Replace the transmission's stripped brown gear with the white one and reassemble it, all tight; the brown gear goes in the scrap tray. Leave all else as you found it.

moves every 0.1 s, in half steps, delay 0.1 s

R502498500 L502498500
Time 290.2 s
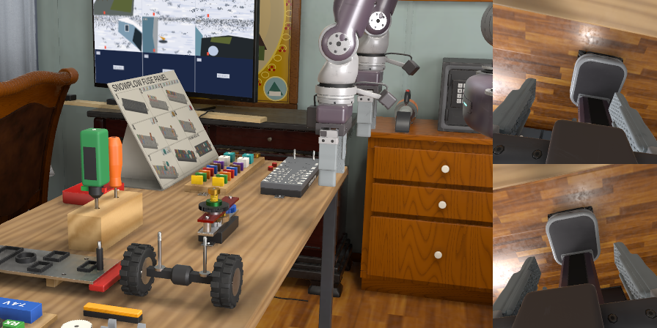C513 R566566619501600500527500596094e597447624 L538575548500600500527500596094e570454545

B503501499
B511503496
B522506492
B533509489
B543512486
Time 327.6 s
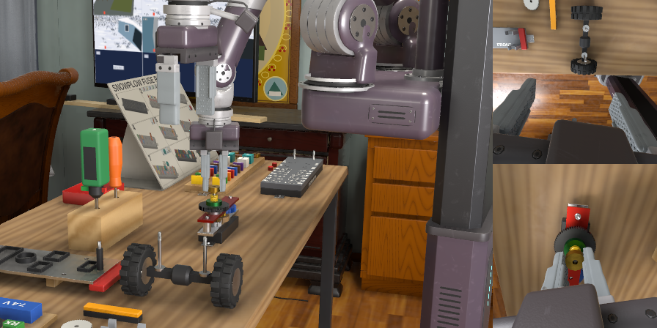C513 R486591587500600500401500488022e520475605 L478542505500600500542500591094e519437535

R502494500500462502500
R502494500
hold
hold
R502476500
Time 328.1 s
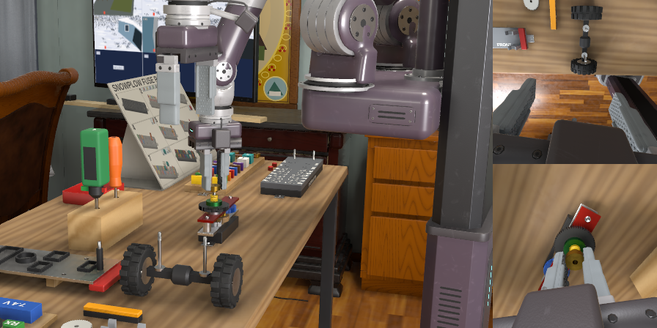C513 R486590587500600500408500462022e520474605 L478542504500600500542500591094e519437535

R501456506
R491460531
R480480559
R470502577
R465520588
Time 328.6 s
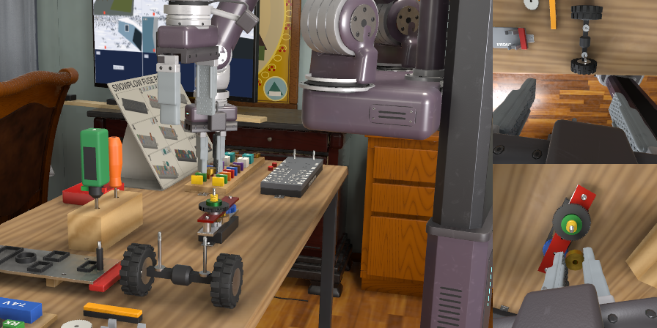C513 R483583596500600500408500462022e521469611 L479542504500600500542500591094e519437535

R465530588
R468534583
R476540566
R486548544
R495552523
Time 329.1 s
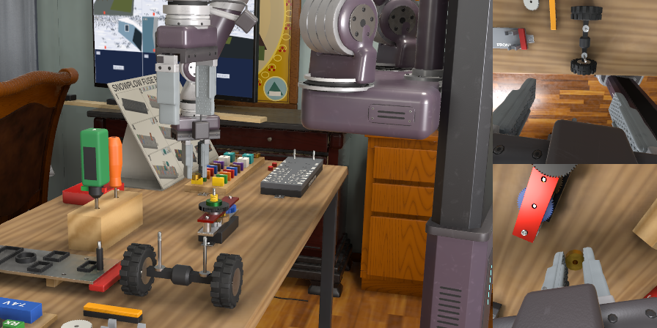C513 R475593617500600499407500462022e513476624 L478542505500600500542500591094e519437535

R497556512
R501556504
R504556501
R502550500
R502540500
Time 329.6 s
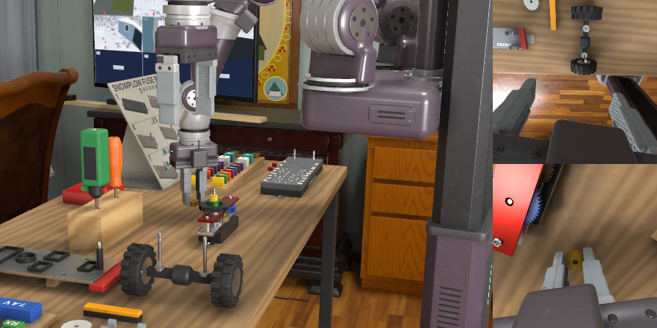C513 R474609619500600500408500462022e508489625 L478542505500600500542500591094e519437535

R502530500
R504522501
R502512500
R502502500
hold
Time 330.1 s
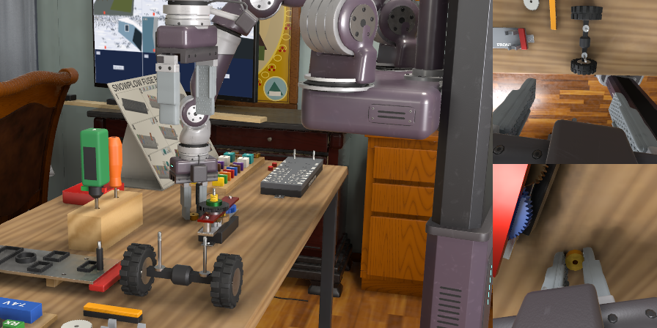C513 R474615619500600500408500462022e507496625 L479542505500600500542500591094e519437535

hold
R504500501500500500517
hold
hold
hold
R502484500
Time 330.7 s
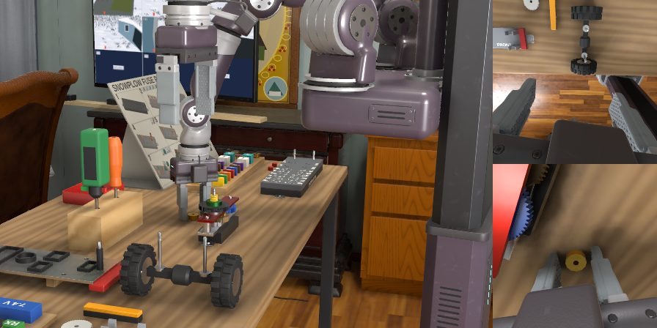C513 R474615619500600500408500462039e507497625 L478543505500600500542500591094e519437535

R502458500
R502432500
R502412500
R507406487500504500500
R516414469500510498500
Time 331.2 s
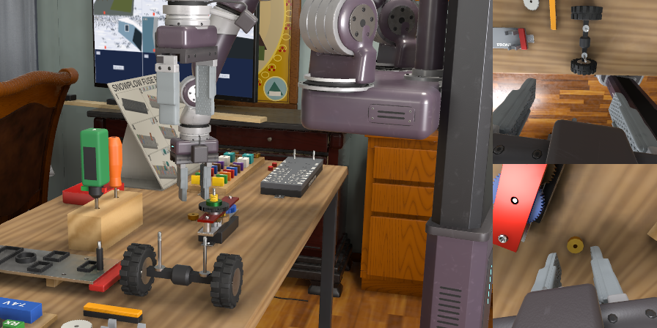C513 R474602619499600500408499462039e509485625 L478542505500600500542500591094e519437535

R523434446500518498497
R532456423498528500500
R538470410498532500500
R540476407499534498500
R538490417499530498500
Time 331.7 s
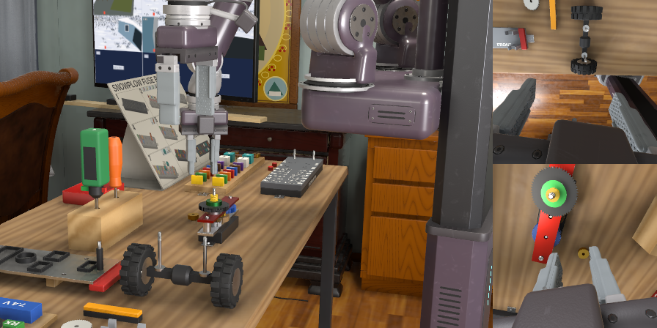C513 R480586602499600500402499481036e518471615 L478543504500600500542500591094e519437535

R530512435498524500500
R518536459498516500497
R508554483
R503548497
R501522502
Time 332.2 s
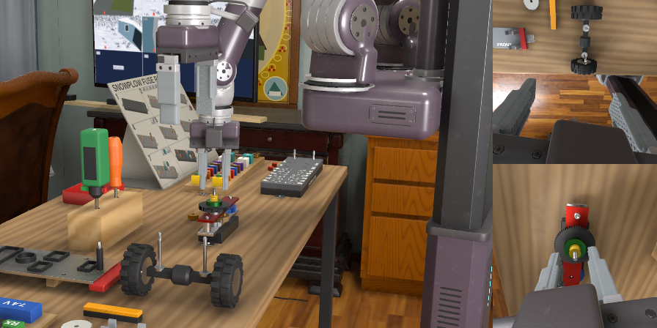C513 R487592587500600500400500500033e520476605 L479542504500600500542500591094e519437536

hold
hold
hold
R502500500
hold
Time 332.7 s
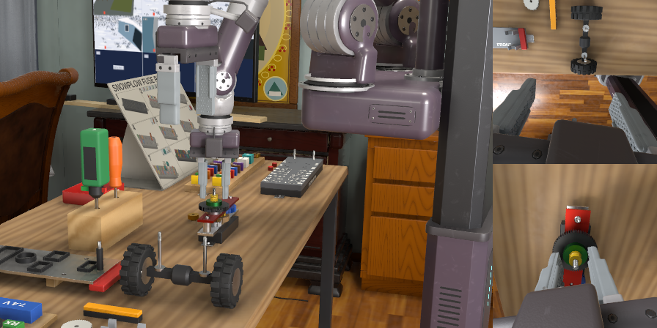C513 R487595587500600500400500500033e519478605 L479542505500600500542500591094e519437536

hold
hold
R501498502500500500467
hold
hold
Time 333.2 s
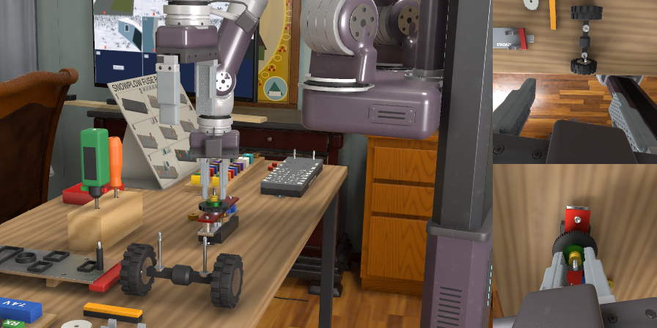C513 R486595587500600500400500500014e519478605 L479542505500600500542500591094e519437535

hold
R502490500
R502474500
R504458501
R502446500
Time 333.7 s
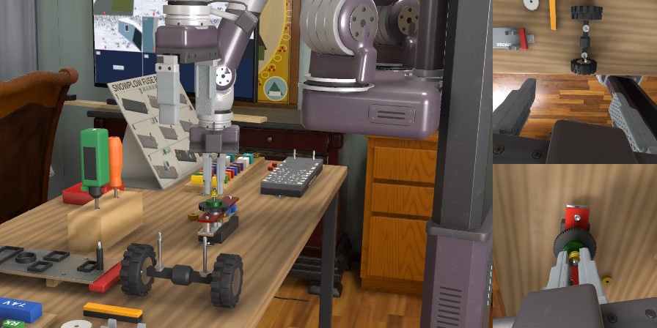C513 R486591587500600500400500500014e519476605 L478542504500600500542500591094e519437535

R502456484
R502478457
R501508434
R499532424
R501548433
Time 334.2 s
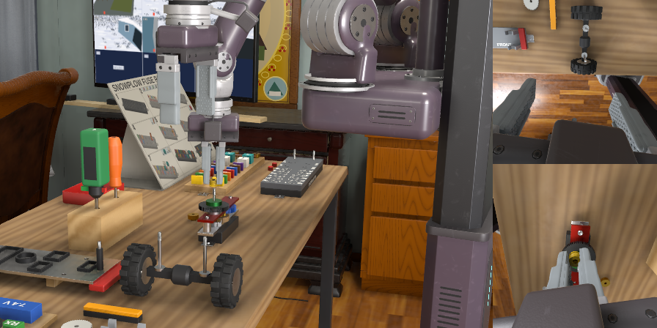C513 R486586576500600501400500500014e522473601 L479542504500600500542500591094e519437535

R502552455
R502554476
R500556490 L503498505
R501556496
R502556500
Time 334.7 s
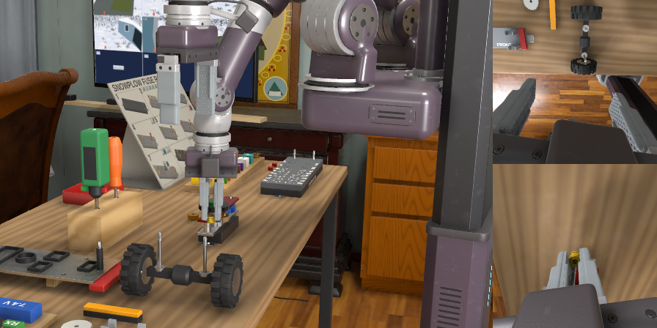C513 R486601567500600500400500500014e520488593 L479542505500600500542500591094e520437536

R502552500
R502544500
R501536502
R501528502
R501516502
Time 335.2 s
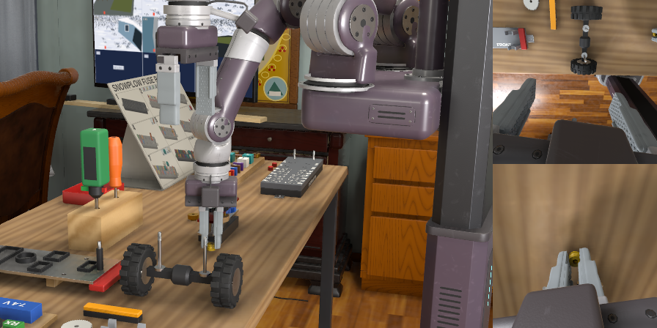C513 R486614567500600500400500500014e519500592 L479543505500600500542500591094e520437536

R502506500
hold
hold
R500498500
hold
hold
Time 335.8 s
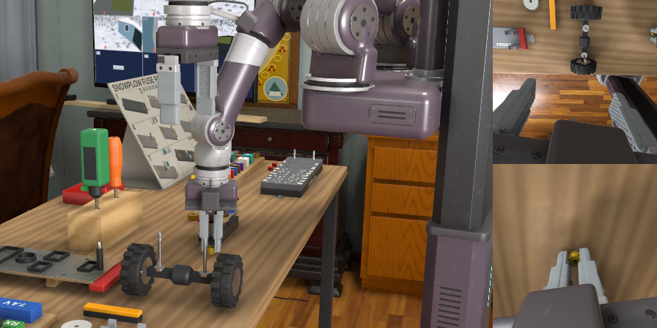C513 R486615567500600500400500500014e518501592 L479543505500600500542500591094e519437536

hold
R503498503500500500516
hold
hold
hold
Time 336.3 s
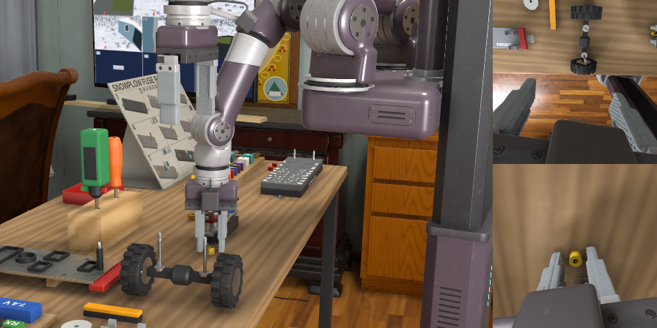C513 R486615567500600500400500500030e518501592 L479543505500600500542500591094e520437536

hold
R501478502
R501452502
R502426500
R502406500
R502396509
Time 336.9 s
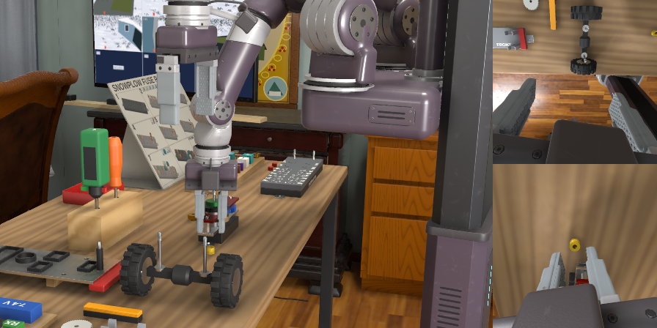C513 R486603567500600500400500500030e520492593 L479543505500600500542500591094e519437536

R504398519502500500513
R503424548
R502456579500500498518
R503494585
R503528575
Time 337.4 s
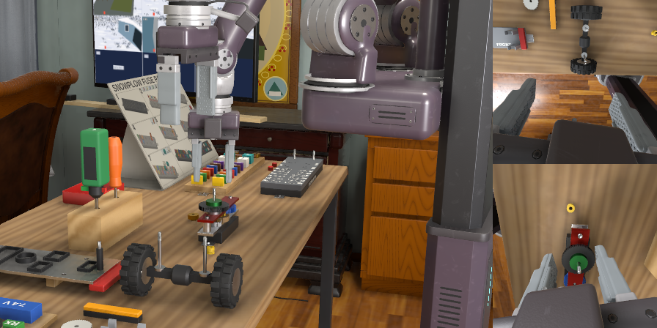C513 R486583579499600499400499500050e523472601 L479542505500600500542500591094e519437536

R501544548
R502548517
R501542502
R502534500
R503522503
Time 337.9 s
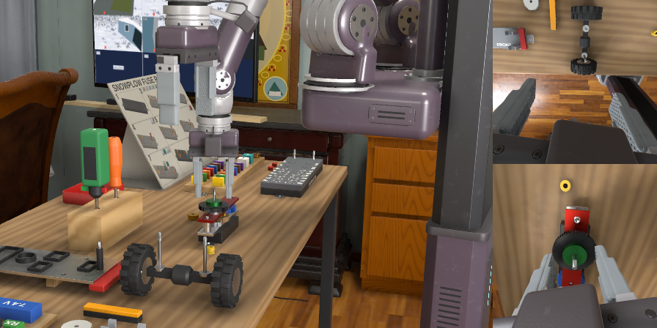C513 R486596587500600500400500500050e518479605 L478543504500600500542500591094e519437535

hold
hold
R502498500
R502498500500500500460
R502498500500500500460
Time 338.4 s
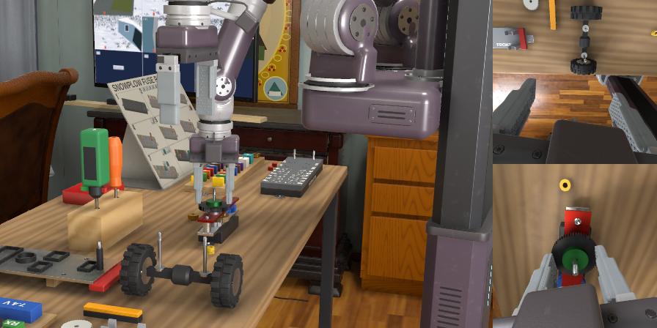C513 R486597587500600500400500500050e518480605 L479543505500600500542500591094e519437536

R502500500500500500462
hold
R502498500
R502482500
R501460502
R501444502
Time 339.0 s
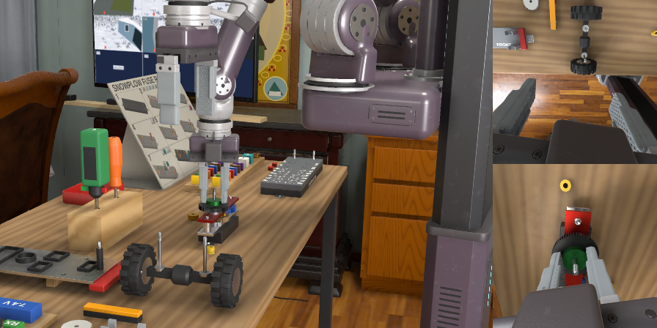C513 R486596587500600500400500500029e519479605 L478543505500600500542500591094e519437536

R500436500
R477452495
R445480487
R424510482
R414530480
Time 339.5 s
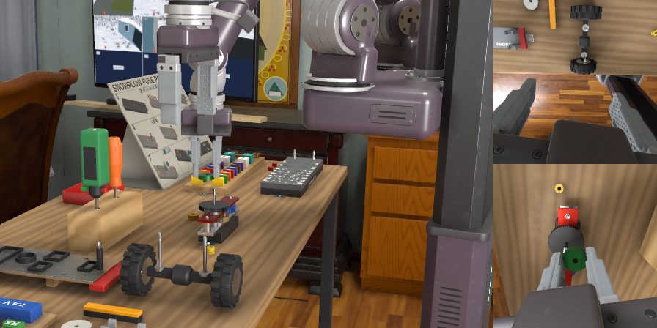C513 R481584586501600500400501500029e519473606 L479542505500600500542500591094e519437536

R426544485
R445552489
R469556493
R486558497
R496560499
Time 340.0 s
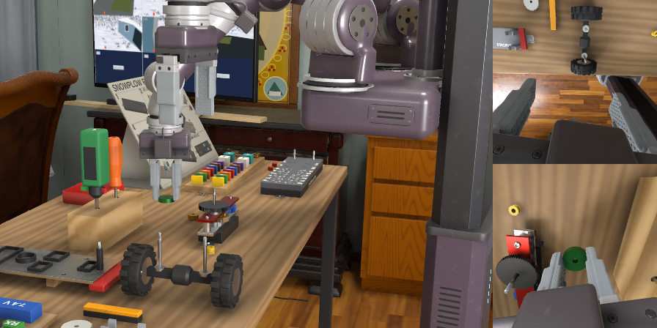C513 R463596582501600500400501500029e510494604 L478543505500600500542500591094e520437536

R500560500
R502554500
R502548500
R502538500
R504526501
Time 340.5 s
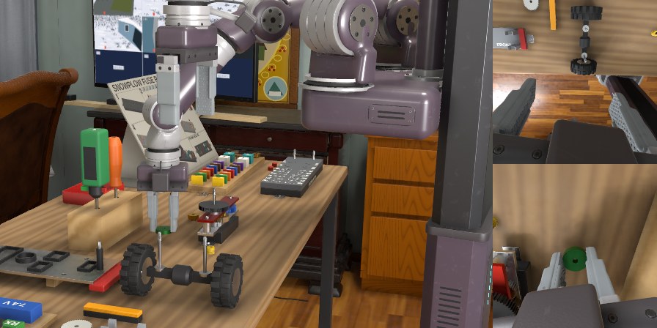C513 R462612582501600500400501500029e509509604 L478543505500600500542500591094e520437536

R504514501
hold
hold
hold
R502500500500500502517
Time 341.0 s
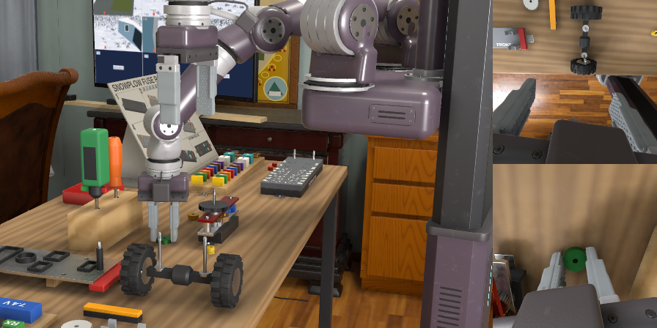C513 R462616582500600500400500500029e509512604 L479543505500600500542500591094e519437536

hold
hold
hold
R502488500
R502464500
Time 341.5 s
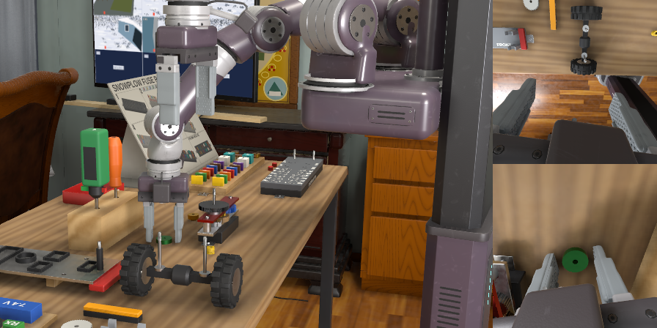C513 R462616582500600500400500500046e509512604 L478543505500600500542500591094e519437536

R502436500
R504414501
R513404505500500498508
R537408511
R560422514500500498514
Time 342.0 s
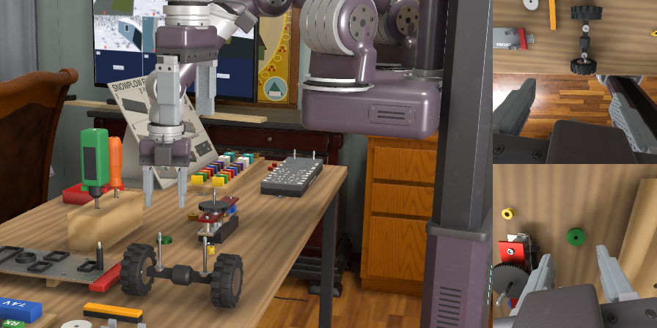C513 R464596582499600500400499500054e510495604 L478543505500600500542500591094e519437536

R584444520
R592472522500500498509
R581498521
R560522516
R531544507
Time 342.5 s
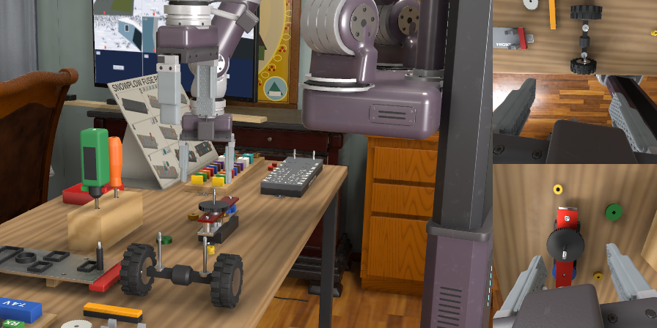C513 R484587587499600500400499500077e520473606 L479542505500600500542500591094e519437536

R510552502
R501548502
R501536502
R503518503
R501502502500500502500
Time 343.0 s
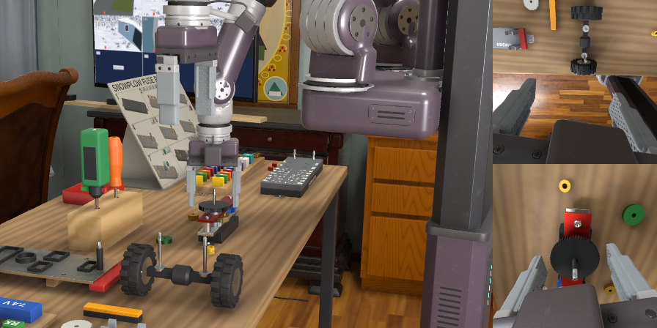C513 R486599587501600500400501500077e518482604 L478543505500600500542500591094e519437536

hold
R502498500
R502498500500500500460
R502498500500500500460
R502498500500500500460
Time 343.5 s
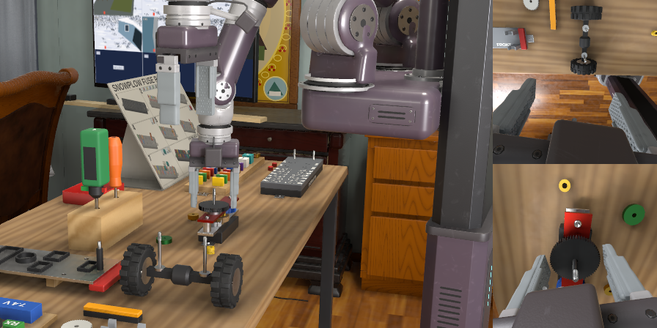C513 R486599587500600500400500500056e518482604 L479543505500600500542500591094e519437536

R502498500500500500490
R502488500500500500490
R502466500500500500490
R501444502
R502430500
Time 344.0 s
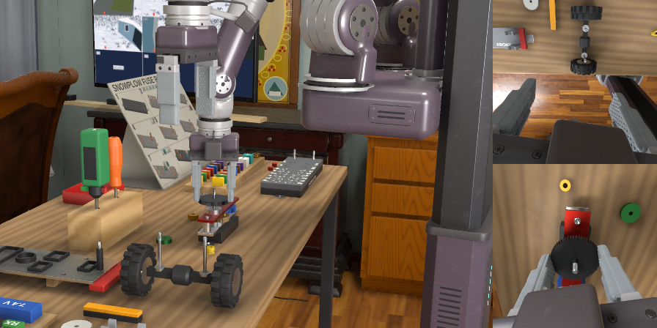C513 R486593587500600500400500500056e520477605 L478543505500600500542500591094e519437536

R494434490
R472460469
R451490445
R440516432
R438534432
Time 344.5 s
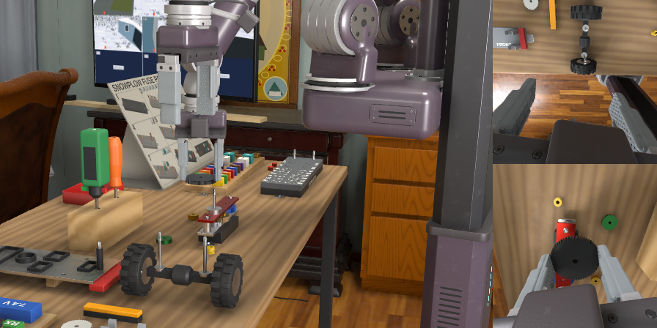C513 R478584578501600501400501500056e520475603 L479542505500600500542500591094e519437535

R450546443
R465554457
R479558475
R490560489
R499562498
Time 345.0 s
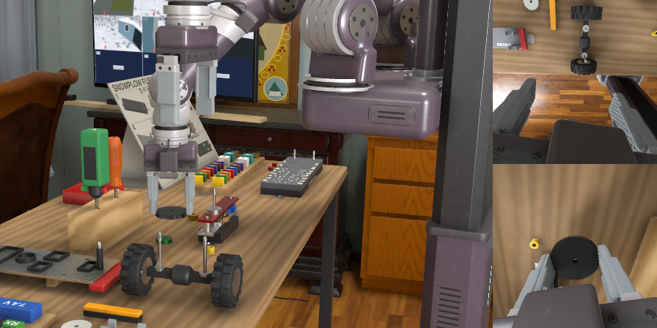C513 R467599566501600501400501500056e514497596 L479543505500600500542500591094e520437536

R502560500
R502554500
R502546500
R503534503
R503524503
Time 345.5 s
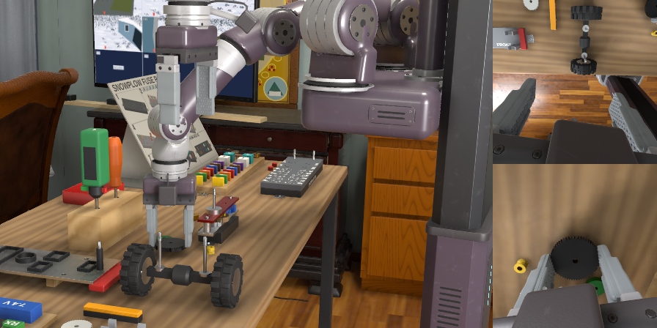C513 R467614566501600500400501500056e513513595 L478543505500600500542500591094e520437536

hold
hold
R502500500500502502517
hold
R504500501500500500500
